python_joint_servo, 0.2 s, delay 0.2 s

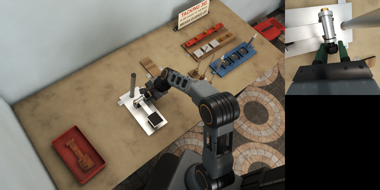R joints 40 24 110 38 42 -136, 458 -235 51, 39 22 -89, 87 -41 28, 33. Torso joints 414. Base. Camera 295 303 1088, 16 -45 -88, -88 -47 8
arm.servo_j([0.703, 0.423, 1.925, 0.669, 0.738, -2.381])
arm.gripper.move(0.033)
torso.move(0.414)
base.move(0.000, 0.000, 0.000)

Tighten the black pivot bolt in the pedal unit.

arm.servo_j([0.718, 0.389, 2.010, 0.869, 0.626, -2.614])
arm.gripper.move(0.000)
